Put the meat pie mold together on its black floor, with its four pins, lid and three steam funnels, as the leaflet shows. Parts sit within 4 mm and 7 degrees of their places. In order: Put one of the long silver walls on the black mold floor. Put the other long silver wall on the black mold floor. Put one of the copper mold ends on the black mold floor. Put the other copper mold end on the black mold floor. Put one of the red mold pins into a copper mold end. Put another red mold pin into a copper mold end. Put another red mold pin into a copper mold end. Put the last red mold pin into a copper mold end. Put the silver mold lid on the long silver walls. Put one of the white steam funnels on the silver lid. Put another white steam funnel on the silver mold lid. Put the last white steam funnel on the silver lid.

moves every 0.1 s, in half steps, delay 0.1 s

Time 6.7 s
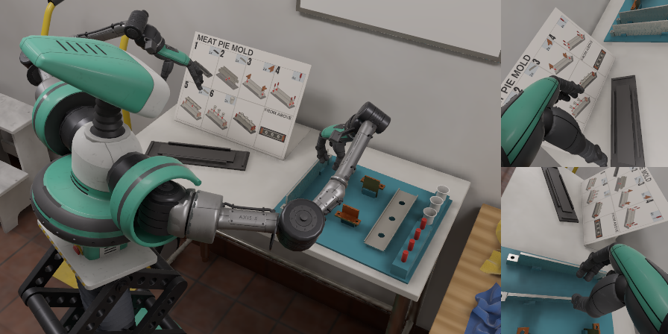C539 R554736553500600501440499580025t515527624i524565626m506568625r490540566l479539560e526715472 L447717612500599489404497471096t515512623i521394624m504394625r487393622l472396602e347702624

R513510515500472500500t500507498i499495498m500496498r500500499l500500499 L417500533494520501500e431510444
R515512515500472500500t500502500i500500499m500499500r500499500l501500500 L417500533494520501500
R513518515500474498500i500501500r500499500 L415500534494520499500
R509526513500480498500r500500501 L415500534494518501500
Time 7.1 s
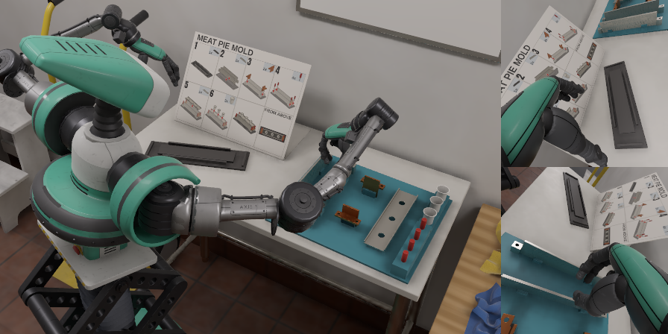C539 R557739556500600501424499565016t515531624i523562624m506564624r490540566l479539559e526712484 L429717619500599485401497486096t515512623i521394624m504394625r487393622l472396602e330704611

R507534507500486500500r500501500 L415500534494518501500
R504540504500490500500 L417500533494520501500
R502542504 L417500533496520500500
R502540502500498498500 L417500533496520500500
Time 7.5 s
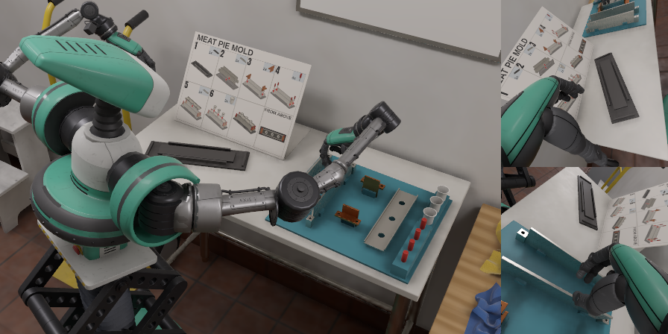C539 R558744558500600501417499556020t515529624i524564625m506564625r490540566l479539560e524713491 L413717626499598481400498498096t515512623i521394624m504394625r487393622l472396602e322706601

R502530500 L415500534494520501500e493510489
R500514500 L417502533494520501500
L424502531494518503500
L442500523496514502500
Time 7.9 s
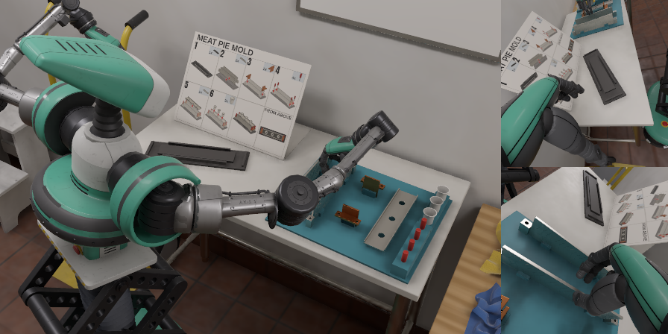C539 R559752559501600501416500554020t515529624i524564625m506564625r490540566l479539560e524715491 L392717634497597478401501515096t515512623i521394624m504394625r487393622l472396602e320708597

L463500515498510502500
L485500507
hold
hold
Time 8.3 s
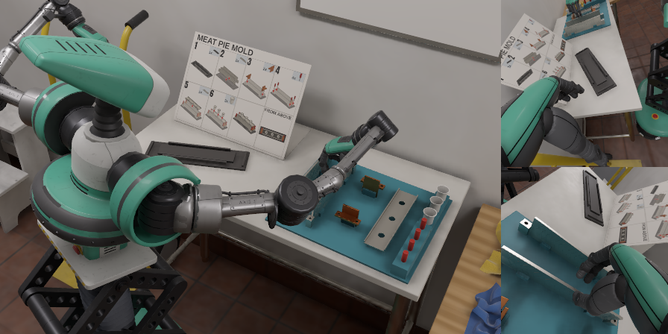C539 R559752559501600501416500554020t515529624i524564625m506564625r490540566l479539560e524715491 L383717637495597476403501522096t515512623i521394624m504394625r487393622l472396602e320708597

hold
R498522496
R495542494498500502500
R498548496e499514494
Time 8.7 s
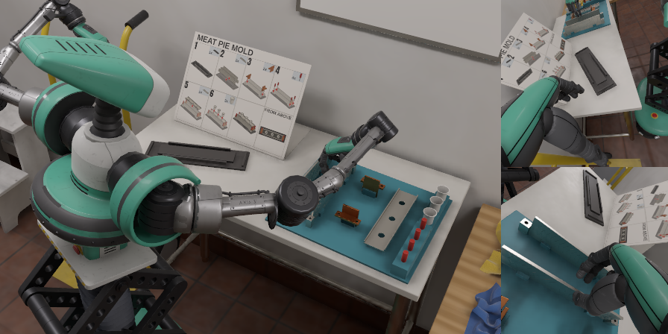C539 R559754559501600501416500554020t515529624i524564625m506564625r490540566l479539560e524716490 L383717637495597476403500522096t515512623i521394624m504394625r487393622l472396602e320707597

R500540500
R502524498
R498508500
hold
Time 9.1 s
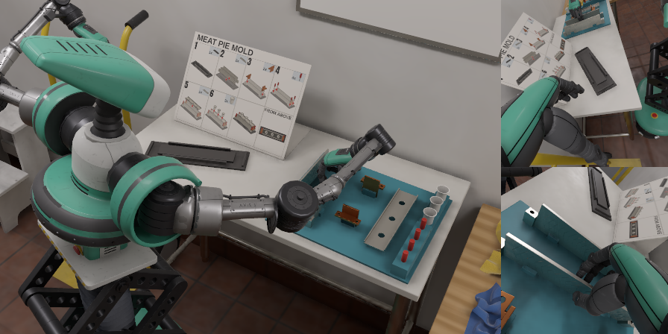C539 R558762558500600500416500554020t515529624i524564625m506564625r490540566l479539560e524719490 L383717637494597476403500522096t515512623i521394624m504394625r487393622l472396602e320708597

Rt500503500i500497500m500497500
Rt500505500i500495500m500495500
Rt500505500i500495500m500495500
Rt500505500i500495500m500495500
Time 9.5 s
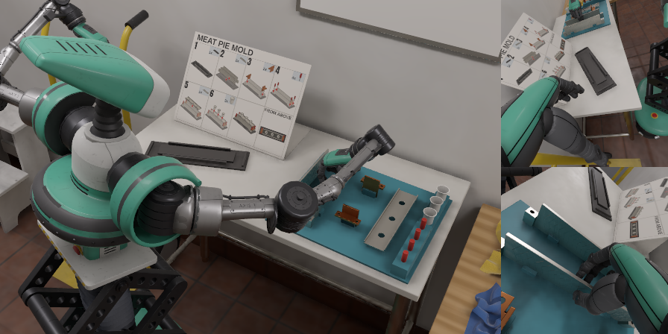C539 R558762558500600500416500554015t515532624i524561625m506562626r490540566l479539560e524719489 L383717637494597476403500522096t515512623i521394624m504394625r487393622l472396602e320708597

Rt500499500i500495500m500495500
Rt500499500i500495500m500495500
R500500500i500495500m500494500
Rt500502500i500497500m500499500
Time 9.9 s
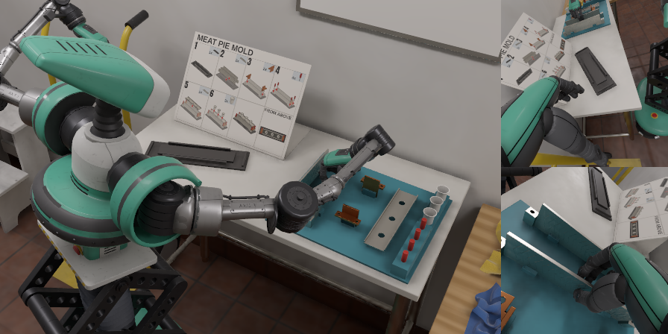C539 R558762558500600500416500554008t515533625i524556626m506556626r490540566l479539560e524719489 L383717637494597476403500522096t515512623i521394624m504394625r487393622l472396602e320708597

Rt500508498i499498499m500498498r500500499l500500499
Rt501513496i499496498m500496497r500500497l500500497
R500498500t501516495i499494498m500494497
R500492500i499493497r500500497l501500497
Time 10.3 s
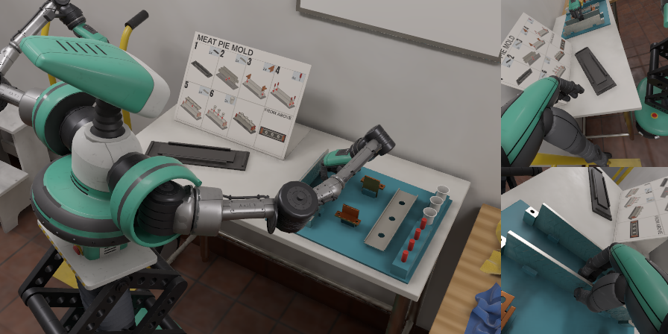C539 R558763558500600500416500554003t515535624i523553625m506553625r490540566l479539559e524719489 L383717637494597476403500522096t515512623i521394624m504394625r487393622l472396602e320708597

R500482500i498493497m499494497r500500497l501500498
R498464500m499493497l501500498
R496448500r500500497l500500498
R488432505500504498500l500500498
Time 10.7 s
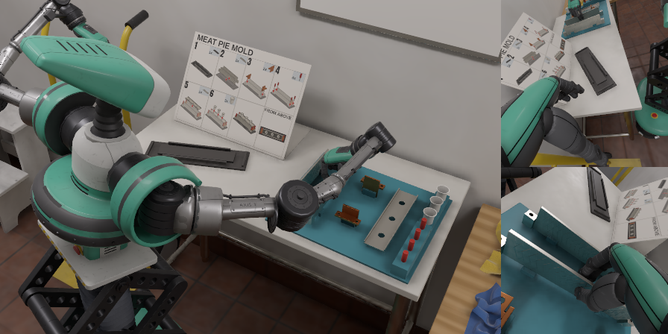C539 R558760558500600500416500554000t515537624i524552625m506553625r490540562l479539556e524718489 L383717637494597476403500522096t515512623i521394624m504394625r487393622l472396602e320708597

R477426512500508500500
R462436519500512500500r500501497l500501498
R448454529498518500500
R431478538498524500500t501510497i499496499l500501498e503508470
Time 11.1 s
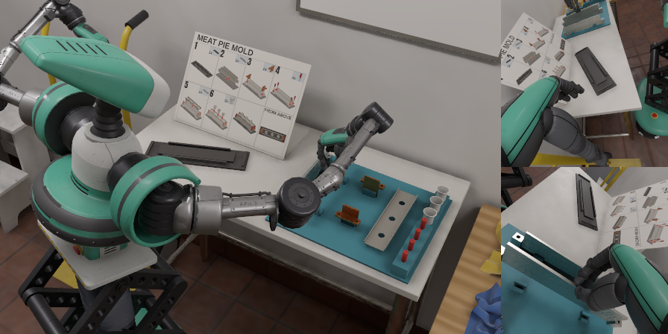C539 R555746560500600500418500558000t515538624i523551625m506552625r490540559l479539554e525715487 L383717637494597476403500522096t515512623i521394624m504394625r487393622l472396602e320708597

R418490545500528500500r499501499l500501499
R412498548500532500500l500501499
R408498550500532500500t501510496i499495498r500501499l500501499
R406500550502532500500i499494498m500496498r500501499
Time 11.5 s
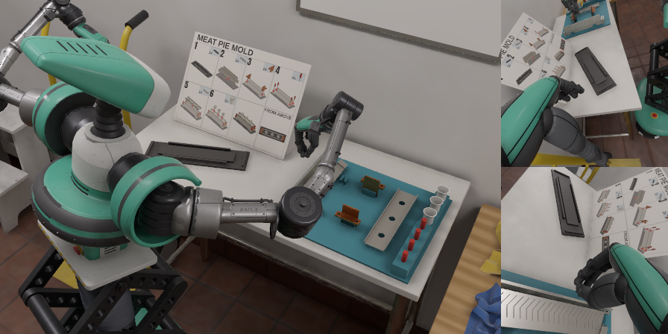C539 R539741569501600499430501572000t515542623i523550625m506549624r490541557l478541551e525717482 L383717637494597476403500522096t515512623i521394624m504394625r487393622l472396602e320708597

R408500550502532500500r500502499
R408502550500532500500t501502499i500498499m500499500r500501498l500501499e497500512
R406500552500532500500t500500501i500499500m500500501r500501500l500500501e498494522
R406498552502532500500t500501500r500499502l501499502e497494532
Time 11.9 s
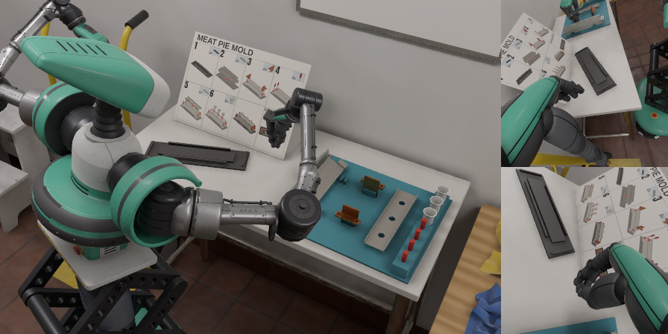C539 R516742581501600499452501588000t515542623i523550625m506549624r490543556l478542550e525719483 L383717637494597476403500522096t515512623i521394624m504394625r487393622l472396602e320708597

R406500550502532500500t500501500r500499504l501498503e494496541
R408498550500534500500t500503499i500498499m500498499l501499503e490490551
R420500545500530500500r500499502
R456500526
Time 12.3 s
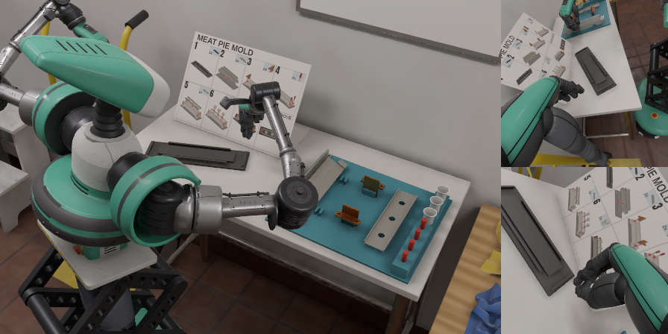C539 R496741592501600499475501597000t515540624i524550625m506550625r490542559l479541553e524717492 L383717637494597476403500522096t515512623i521394624m504394625r487393622l472396602e320708597

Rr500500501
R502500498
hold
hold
